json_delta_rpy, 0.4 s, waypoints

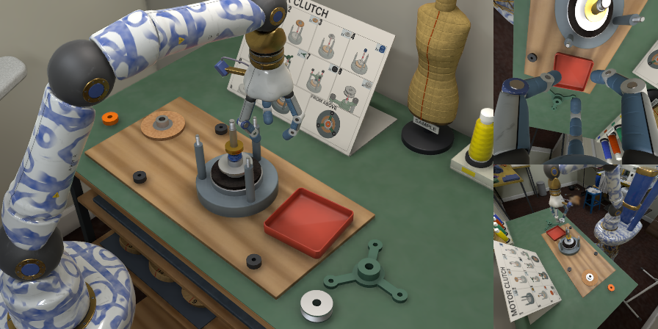R 520 -115 1025, 0 0 -100, 99 -15 0, 48, tips 0 -31 146, 28 16 146, -28 16 147. Base. Camera -227 -881 1872, 50 56 -66, 71 -70 -5

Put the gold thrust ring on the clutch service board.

{"arm": {"position": {"x": -2.2, "y": 104.6, "z": -10.1}, "rotation": {"roll": 0.3, "pitch": 0.3, "yaw": 7.0}, "thumb": {"thumb_x": 0.0, "thumb_y": -0.3, "thumb_z": 0.1}, "index": {"index_x": -0.4, "index_y": 0.0, "index_z": -0.5}, "middle": {"middle_x": 0.1, "middle_y": 0.2, "middle_z": -0.6}}, "base": {"forward": -0.2, "left": 0.0, "turn_left": 0.0}}
